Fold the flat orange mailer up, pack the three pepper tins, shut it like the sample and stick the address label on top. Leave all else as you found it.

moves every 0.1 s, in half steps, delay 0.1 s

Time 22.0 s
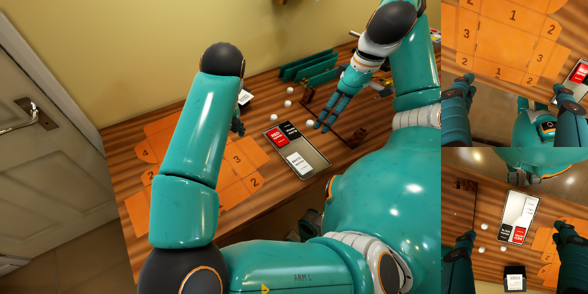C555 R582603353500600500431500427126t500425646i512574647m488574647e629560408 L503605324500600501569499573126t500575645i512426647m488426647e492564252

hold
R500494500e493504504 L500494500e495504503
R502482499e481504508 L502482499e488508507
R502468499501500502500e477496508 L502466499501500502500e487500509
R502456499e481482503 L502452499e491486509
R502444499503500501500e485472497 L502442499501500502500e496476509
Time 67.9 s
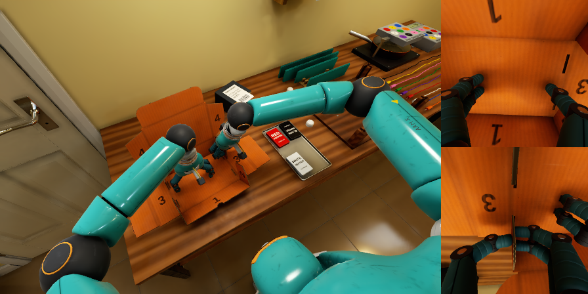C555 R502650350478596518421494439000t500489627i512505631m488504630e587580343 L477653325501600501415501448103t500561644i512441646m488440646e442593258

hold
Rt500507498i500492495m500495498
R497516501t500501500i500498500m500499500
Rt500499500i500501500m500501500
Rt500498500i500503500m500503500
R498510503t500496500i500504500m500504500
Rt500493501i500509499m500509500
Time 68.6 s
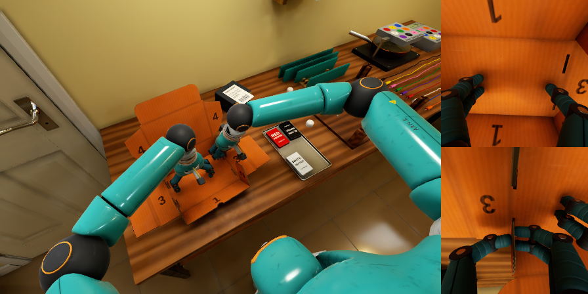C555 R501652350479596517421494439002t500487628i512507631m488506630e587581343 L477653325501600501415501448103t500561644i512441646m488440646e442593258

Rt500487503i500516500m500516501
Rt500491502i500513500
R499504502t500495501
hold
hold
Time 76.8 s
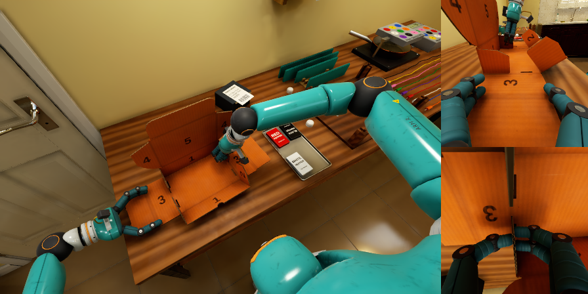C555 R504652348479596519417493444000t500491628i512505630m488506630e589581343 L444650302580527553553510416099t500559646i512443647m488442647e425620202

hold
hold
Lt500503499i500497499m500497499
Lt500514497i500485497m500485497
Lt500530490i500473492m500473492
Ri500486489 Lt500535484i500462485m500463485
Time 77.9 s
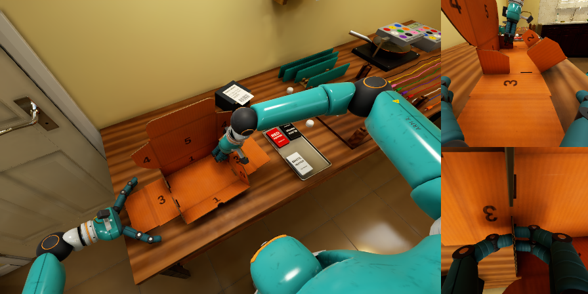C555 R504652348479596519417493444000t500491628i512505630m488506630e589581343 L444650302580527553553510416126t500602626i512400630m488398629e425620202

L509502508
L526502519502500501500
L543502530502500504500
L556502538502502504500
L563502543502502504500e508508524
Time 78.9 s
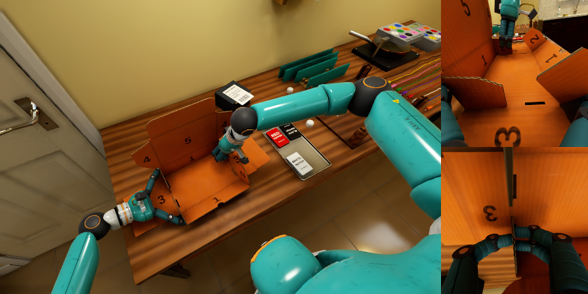C555 R504652348479596519417493444000t500491628i512505630m488506630e589581343 L464650314578530555552516416126t500602626i512399629m488398629e428623209

Li500498499
hold
L503502502
Lt500497502m500503502
L502500501t500495504i500503502m500506503
L502498501498502499500t500495504m500506503
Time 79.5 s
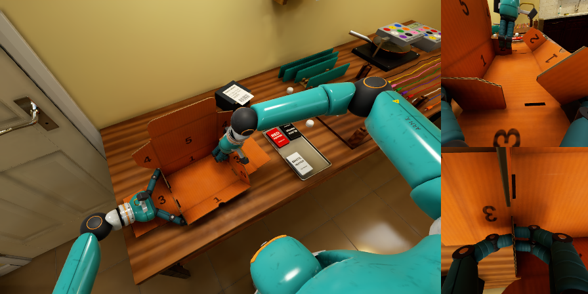C555 R504652348479596519417493444000t500491628i512506630m488506630e590581343 L465650314578530554552516416126t500600627i512395626m488400630e428623209

Lt500496504m500506503
L501498503496502500500t500498502i500503502m500500501
L500498504494500498500t500497502i500502502m500499500
L498496506495500497500i500501501m500500501
L497496505495502497500t500496503i500502502m500504502
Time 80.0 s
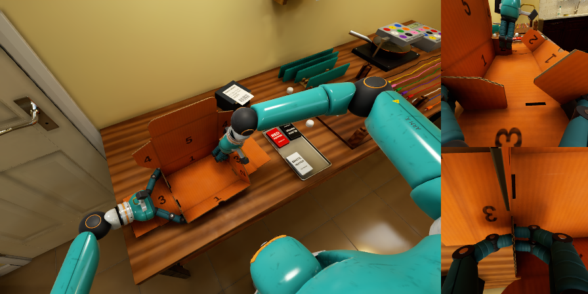C555 R504652348479596519417493444000t500491628i512505630m488506630e590581343 L465650314579531554552514416126t500598629i512398629m488404633e428623209

L496494507493502496500t500495504i500504503m500505503
L496494507493500496500
L496496507t500495504
L496498507495500497500t500494504m500504502
L496496507t500493505i500506504m500504502
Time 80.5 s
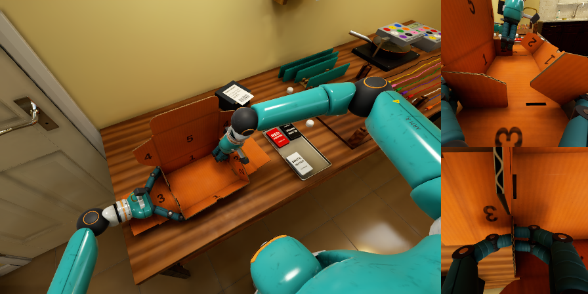C555 R505652348479596519417493445000t500491628i512506630m488505630e590581343 L464648315580530552552509415126t500596631i512401631m488408635e428621212

L496496507496498500500t500491506i500508505m500506503
L495498508496498500500
Lt500490506m500506503
L497500508t500490506i500503502m500506503
L498504506498498499500t500489507i500504502
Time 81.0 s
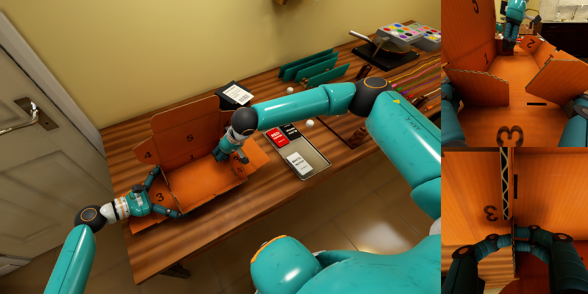C555 R505652348479596519417493445000t500491628i512506630m488505630e590581343 L463647316580531551551506414126t500593633i512408635m488412637e427621213

L498506506i500504503m500506503
L500508504t500488507i500506503m500507504
L501508506t500487507i500506503m500508504
L502508504t500486508i500507504m500509505
Rt500512495i500485488
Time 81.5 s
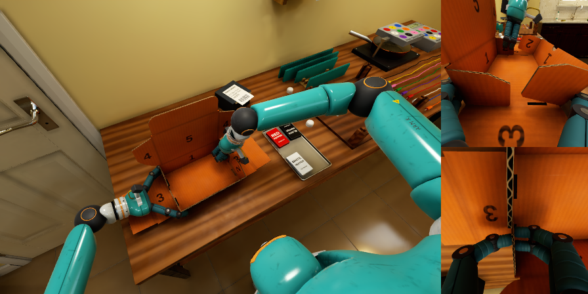C555 R504652348479596519417493445000t500491628i512506630m488505630e590581343 L462649316581531550551506414126t500590635i512412637m488415639e428621213

Li500505503
L503502507500498500500i500506503m500510505
Li500507503
hold
hold
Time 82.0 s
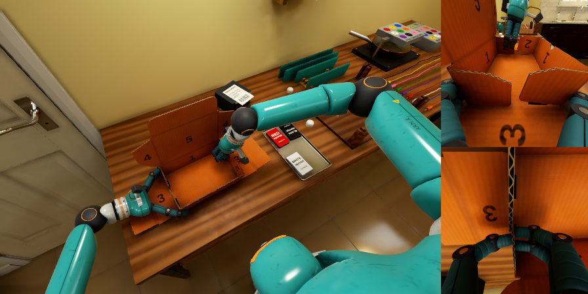C555 R505652348479596519417493445000t500490629i512505630m488505630e590581343 L462649316581531551552505415126t500588636i512415639m488417640e428621214

hold
Lt500485507i500506503m500512505
L503502502t500480509i500510504m500516506
Li500511505m500517507
Lt500482508
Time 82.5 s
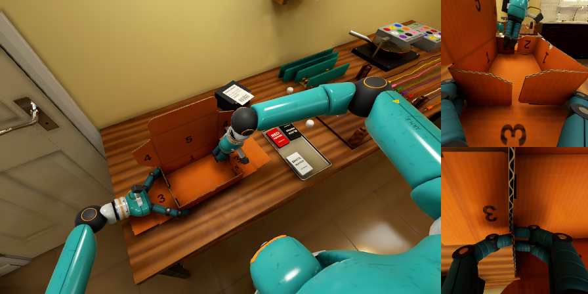C555 R505652348479596519417493445000t500490629i512505630m488505630e590581343 L462649316580531551552505415126t500584638i512418640m488419641e428621213

Lt500484507i500510504m500516506
Li500510504m500517506
Lt500483507
L503500502
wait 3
R496510507 L499502513t500484507i500510505m500518507
R491508518 L492504523
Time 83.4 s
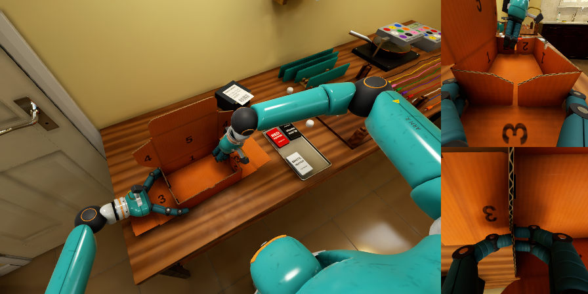C555 R505652348479596519417493444000t500490629i512505630m488505630e589581343 L462649316580531551552504415126t500584639i512420640m488420642e428621214

R482506531 L486504534
R476508537 L481504540
R474508540 L479504544
R475506543 L478504545
R477508540 L480506542
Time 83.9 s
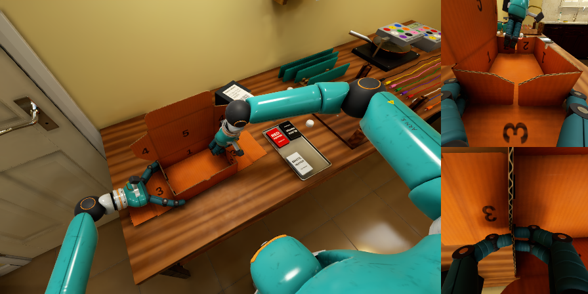C555 R500652357480596518417493445000t500490629i512505630m488505630e584582343 L457649325580530551552505415126t500585639i512420641m488421642e431620226

R478508534 L484506537
R485508524 L488506526
R488508516 L494506517
L498506511
R496508502 Lt500484507i500510504
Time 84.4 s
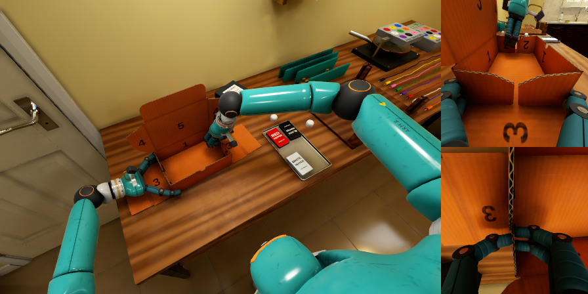C555 R496652364480596519417494445000t500490629i512505630m488505630e581582342 L454650332580530551552505415126t500585639i512420641m488421642e435618235

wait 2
R497506501t500507497i500492495m500495498 Lt500490505i500506503m500513505
Rt500500501i500499500m500499500 Lt500494504i500503502m500510504
Rt500498500i500501500m500501500 Lt500495503i500501501m500508503
R497508501t500497500i500503500m500503500 Lt500495502i500500501m500506502
Rt500496500i500504500m500504500 Lt500495502i500499500m500505502
R500498500t500493500i500510500m500510500 Lt500496502m500504502
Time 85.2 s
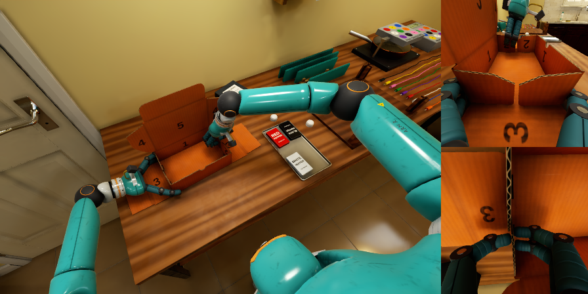C555 R496653364480596518417493445004t500487630i512508630m488507630e580583342 L454651333580530551552505415126t500587637i512417641m488420642e435618235

R503476499497500501500t500485500i500517500m500516500e502480501 Lt500495503i500502501
R504454498493500500500t500482500i500518500m500518500 Lt500495503
R506440499491500499500t500488500i500516500m500516500 Lt500495503i500502501
R518440502488500500500
R549452517479498499500i500505500
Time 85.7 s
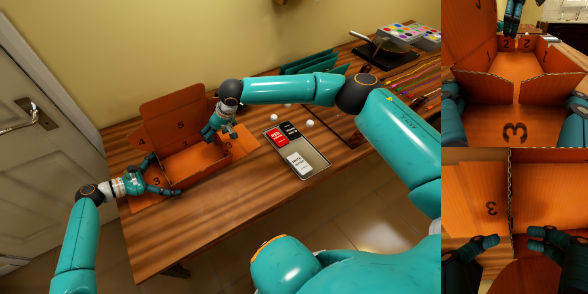C555 R498641364480597512417490445043t500469630i512529630m488529630e583576343 L454651333580531551552505415126t500587637i512416640m488419642e435618235

R583476529471498498500
R603506540469498497500 Lt500495503
R603526542473498497500 Li500502501m500505503
R589552543484500499500e546522499
R571570541493500500500e534526498
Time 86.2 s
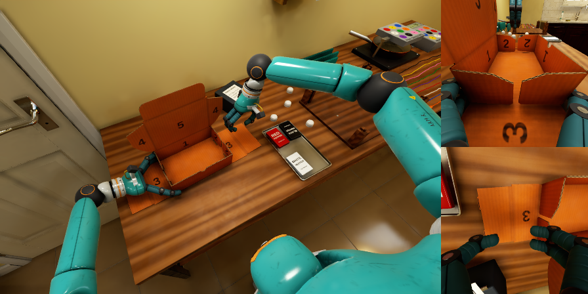C555 R522643373482598490417479448045t500468630i512531630m488531630e598579343 L454651333580531551552505415126t500588637i512416640m488418642e435618235

R546572529
R524564515
R507548507
R502540501
R500524500
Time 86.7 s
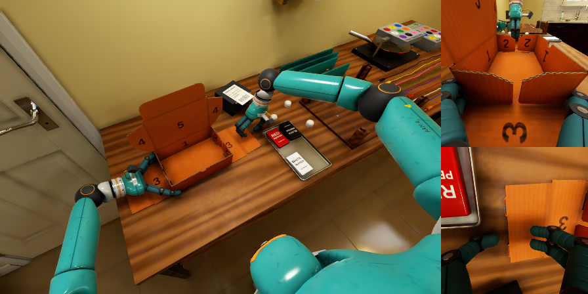C555 R529658378482598489417479448045t500469629i512531630m488531630e600586343 L454651333580531551552505415126t500588637i512416640m488418642e435618235

hold
R498512499498500499500t500498501
Rt500498502
hold
R499510497
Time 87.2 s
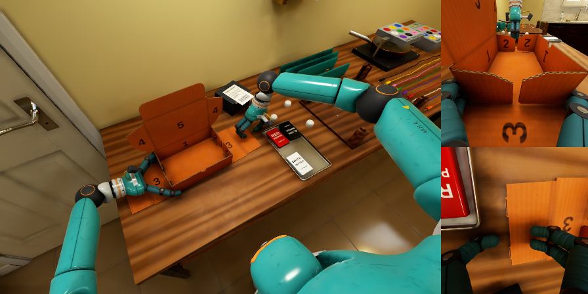C555 R529658378483598489417480448044t500469628i512531630m488531630e599586343 L454651332580531551552505415126t500588637i512416640m488418642e435618235

Rt500497503
L498500503
hold
Rt500497503
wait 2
R494484494t500496503
R490456489
